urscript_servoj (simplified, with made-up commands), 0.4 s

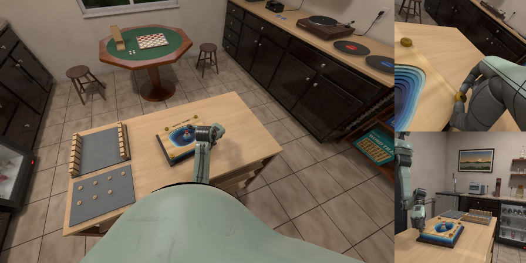R joints 14 6 116 -17 -85 33, 579 -167 63, 12 4 -99, 65 -76 5, 8, tips 22 36 129, 24 74 131, 8 54 75, -13 51 68. Torso joints 624. Base. Camera 103 -11 796, 59 -9 -81, -15 -99 0
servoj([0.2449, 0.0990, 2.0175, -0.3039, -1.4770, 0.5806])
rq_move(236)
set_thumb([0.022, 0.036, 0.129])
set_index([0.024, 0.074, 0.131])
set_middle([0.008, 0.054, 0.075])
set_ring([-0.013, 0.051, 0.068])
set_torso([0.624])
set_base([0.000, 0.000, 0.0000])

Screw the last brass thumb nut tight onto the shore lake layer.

servoj([0.1010, 0.1549, 1.9268, -0.6191, -1.6613, 1.2063])
rq_move(255)
set_thumb([0.024, 0.042, 0.127])
set_index([0.025, 0.066, 0.127])
set_ring([-0.013, 0.052, 0.068])
